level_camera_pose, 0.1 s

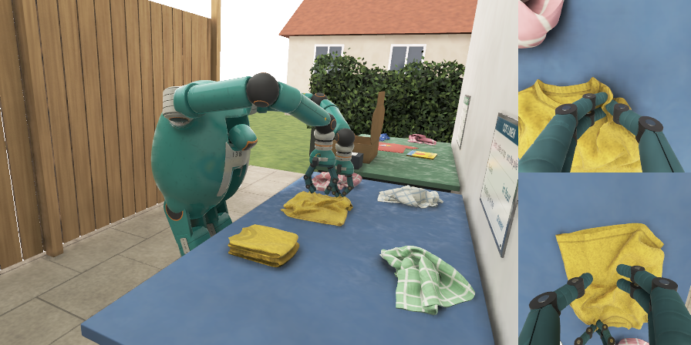R 233 372 1191, 1 100 0, -90 1 44, 33, tips 0 -26 145, 12 25 146, -12 25 146. L 348 442 1353, 2 100 1, 81 -1 -58, 0, tips 0 10 146, 12 -3 148, -12 -4 146. Base. Camera 1290, 1 26 97, 100 -4 0
R558593548501600500410501544033t500500500i500500500m500500500 L587610588502600501581499442000t500500500i500500500m500500500 B500500500

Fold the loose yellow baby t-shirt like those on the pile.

R558593544501600500411501545033 L587611588502600501581499442000t500474486i500522488m500519490
